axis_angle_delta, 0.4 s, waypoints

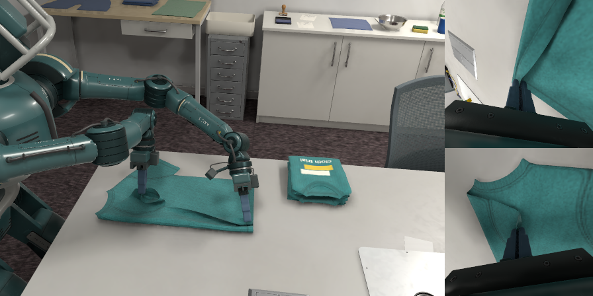R 329 136 770, 1 -32 -95, -2 95 -32, 3. L 644 58 763, 23 -57 -79, -1 81 -59, 3. Base. Camera 648 -914 1559, -7 86 -51, 99 10 3

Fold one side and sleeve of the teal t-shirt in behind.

right position: 0.0 0.2 -1.5; rotation: -0.97 -0.24 -0.02 0.7; gripper: 0.0
left position: 0.0 0.1 -0.4; rotation: -1.00 0.06 -0.03 2.0; gripper: 0.2
base: 0.0 0.0 0.0
